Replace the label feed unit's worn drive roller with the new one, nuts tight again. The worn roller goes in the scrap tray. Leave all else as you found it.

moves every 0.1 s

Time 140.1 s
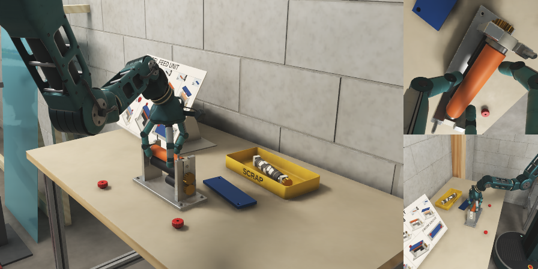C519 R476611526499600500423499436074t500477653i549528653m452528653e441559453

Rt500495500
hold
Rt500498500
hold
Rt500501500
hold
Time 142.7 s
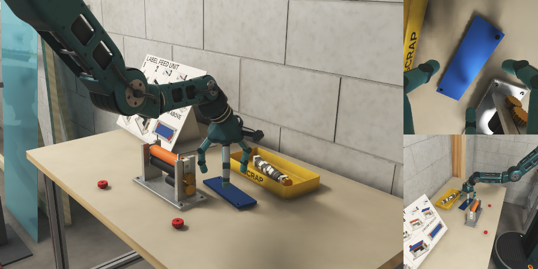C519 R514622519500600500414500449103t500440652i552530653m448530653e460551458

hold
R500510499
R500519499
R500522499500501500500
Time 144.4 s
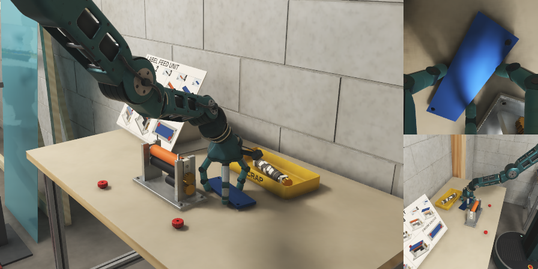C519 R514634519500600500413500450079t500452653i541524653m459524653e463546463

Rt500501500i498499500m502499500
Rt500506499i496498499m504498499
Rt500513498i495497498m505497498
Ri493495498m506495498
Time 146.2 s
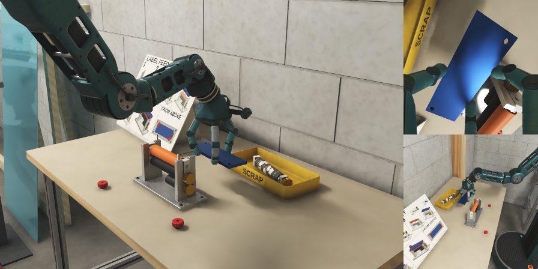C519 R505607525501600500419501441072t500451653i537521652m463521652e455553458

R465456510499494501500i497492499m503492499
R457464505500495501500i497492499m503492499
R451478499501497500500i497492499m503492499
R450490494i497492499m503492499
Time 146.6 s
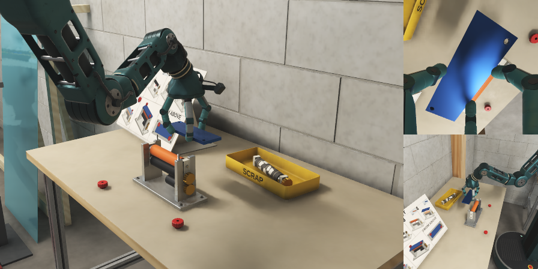C519 R486594526501600501423501437072t500451653i537521652m463521652e448556457

R456500492i497492499m503492499
R464506493500500500500i497492499m503492499
R478511495i497492499m503492499
R491513498i497492499m503492499
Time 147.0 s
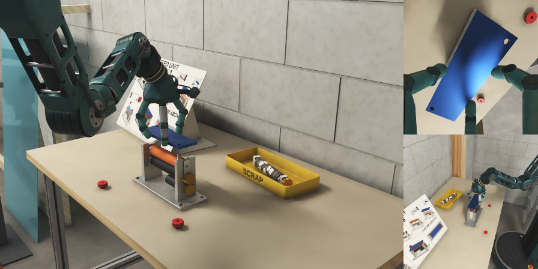C519 R474598523502600501423502437072t500451653i537521652m463521652e440560452

R498509500i497492499m503492499
Ri497492499m503492499
R500500500i497492499m503492499
Ri497492499m503492499
Ri497492499m503492499
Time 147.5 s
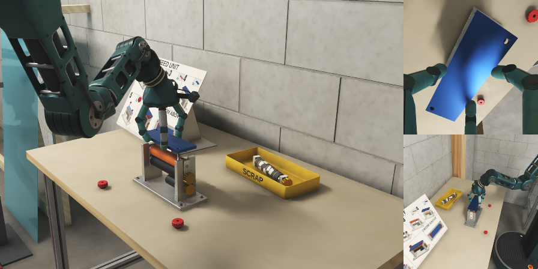C519 R473599524501600501423501437072t500451653i537521652m463521652e440560451

R500500499i497492499m503492499
R500501499i497492499m503492499
R500502500i497492499m503492499
R500503500i497492499m503492499
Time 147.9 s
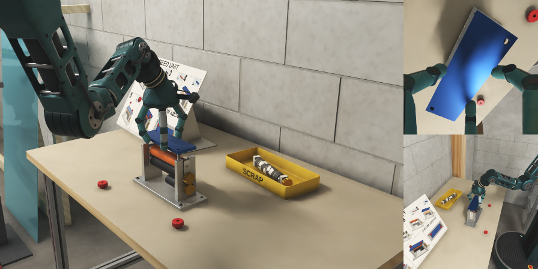C519 R473600523501600501423501437072t500451653i537521652m463521652e440560451

R499504500i497492499m503492499
R499504499i497492499m503492499
R500502500501499500500i497492499m503492499
Ri497492499m503492499
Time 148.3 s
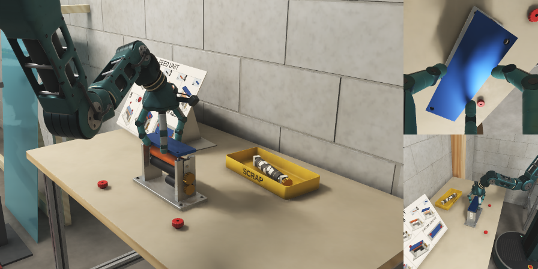C519 R473602523501600501423502436072t500451653i537521652m463521652e439561450

R500499500500500500500i491495498m509495498
hold
hold
R500501499
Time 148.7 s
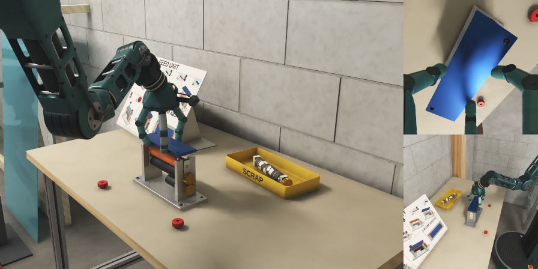C519 R473602523501600501423501436072t500451653i536521652m464521652e439560451

R500504499
R500505499
R500505500
R500504500
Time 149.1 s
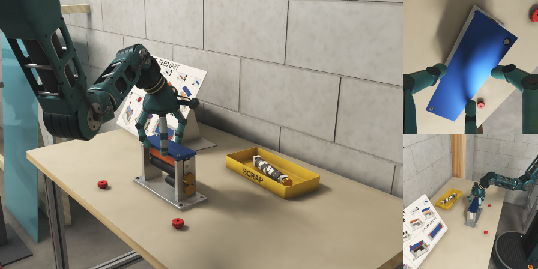C519 R473604523501600501423501436072t500451653i536521652m464521652e439561450

R500503500
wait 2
R500500500t500510499i494496499m506496499
Rt500503500i498499500m502499500
Rt500499500i501500500m499500500
Rt500499500i501501500m499501500
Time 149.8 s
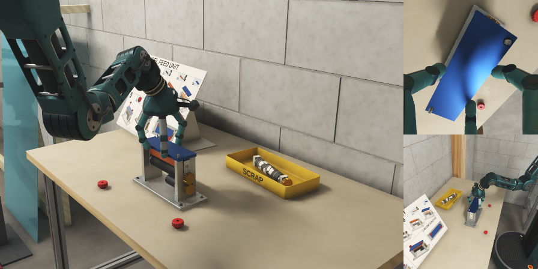C519 R473605523501600501423502436075t500449653i538522652m463522652e439561450

Rt500499500i502501500m498501500
Rt500498500i502501500m498501500
Rt500495500i507504500m493504500
Rt500489500i514508500m485508500
Rt500492500i512507500m488507500
Rt500497500i507504500m493504500
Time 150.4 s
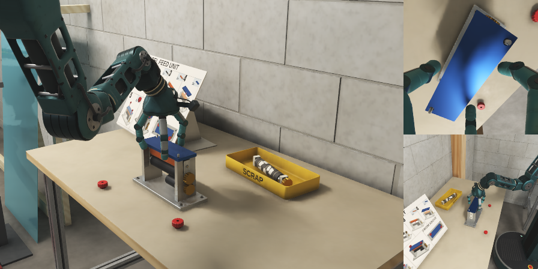C519 R473605523501600501423502436099t500440653i549528653m451528653e439561450

Rt500502500
hold
hold
R500491500t500506499i495497500m505497500
R498481500t500511499i490494500m510494500
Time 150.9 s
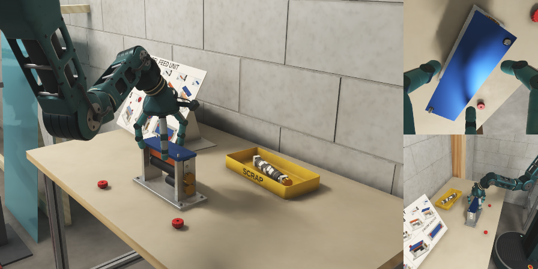C519 R473604523501600501423502436099t500443653i550529652m450529652e439561450

R490478499501503499500t500511500i490494500m510494500
R479482498501505498500t500511500i490494500m510494500
R464487497501508498500t500511500i490494500m510494500
R453492497500511499500t500512500i490494500m510494500
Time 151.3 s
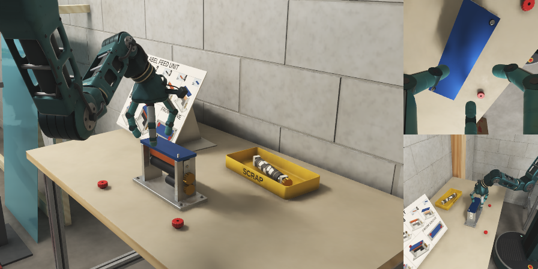C519 R465596523504600503419505442070t500457652i538522653m462522653e436561450

R448502497500512501500t500512500i490494500m510494500
R447512499499512502500t500503499i496498499m504498499
R453525504498511503500t500501500i499499500m501499500
R461535511498509504500t500501500i499500500m501500500
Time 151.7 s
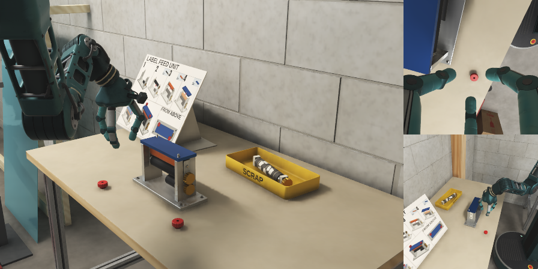C519 R443600523502600502410503457053t500465652i530517652m470517652e428561451

R470541514498507504500t500505499i495497499m505497499
R476541515498506504500t500501500i499499500m501499500
R481536513499505504500t500501500i498499500m502499500
R486527510499503503500t500504500i495497499m505497499
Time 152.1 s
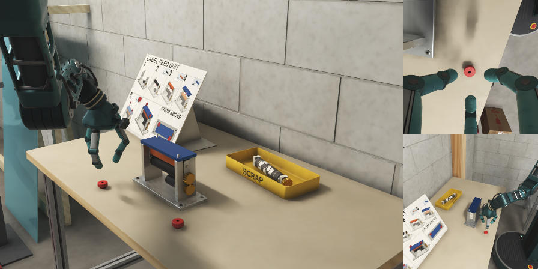C519 R432617528497600499406497466047t500468652i528516652m472516652e424558457

R493515505500501502500t500500501i499500500m501500500
Rt500504499i495497499m505497499
R500500499t500498501i502501501m498501501
Rt500499500
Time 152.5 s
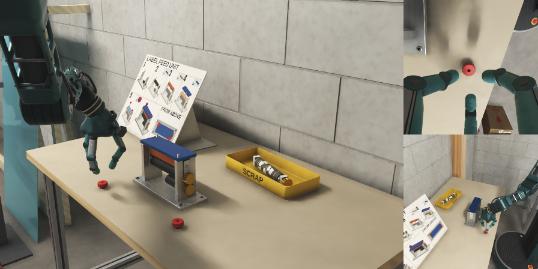C519 R430621530495600499406495466040t500471652i524514652m476514652e424557459

R500502500
R501509501t500499500
R501517501
R501521501
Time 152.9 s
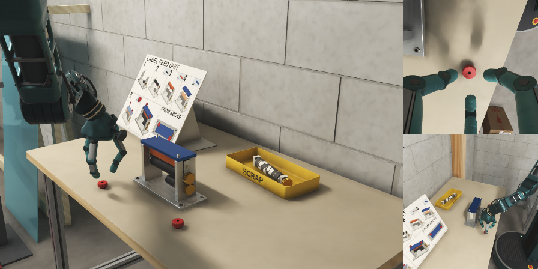C519 R430625530495600498406495466045t500469652i527515652m473515652e424556460

R500520500
R500518500
R500515500
R500509500
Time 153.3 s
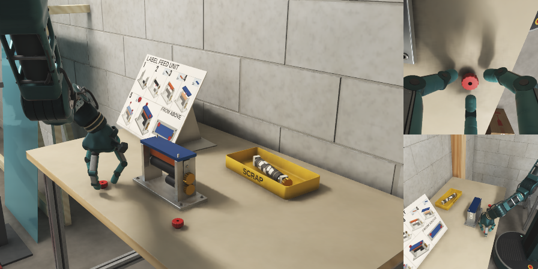C519 R430633530495600498406495466045t500469652i527515652m473515652e424555462

hold
hold
hold
Rt500503500i498499500m502499500
Rt500508500i493496500m507496500
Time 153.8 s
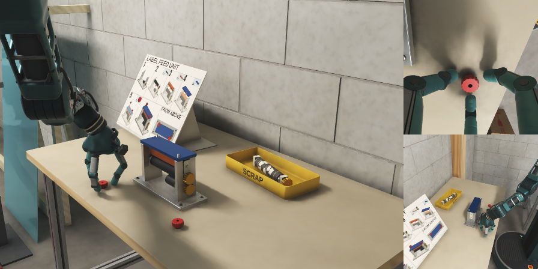C519 R430633530495600499406495466043t500470652i526515652m474515652e424555462

Rt500512500i490494500m510494500
Rt500502499i497498499m503498499
Rt500505498i493496497m507496497
Rt500503500i497498500m503498500
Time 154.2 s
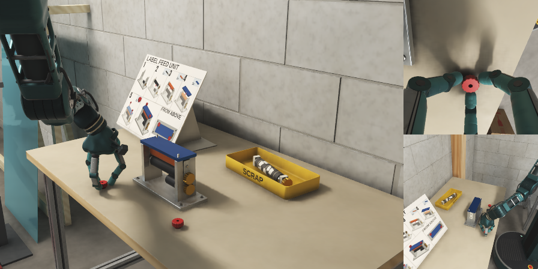C519 R430633530495600499406495466026t500478651i518510651m482510651e424555462

Rt500502500i497499500m503499500
Rt500504499i495497498m505497498
Rt500507497i490494495m510495495
Ri491495495
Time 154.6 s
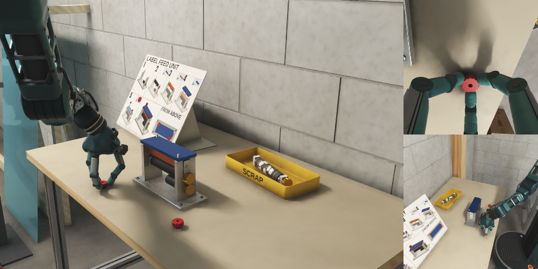C519 R430633530495600499406495466022t500480652i516509651m484510651e424555462

Rt500507497i491495496m509495496
hold
hold
R502489501500499500500
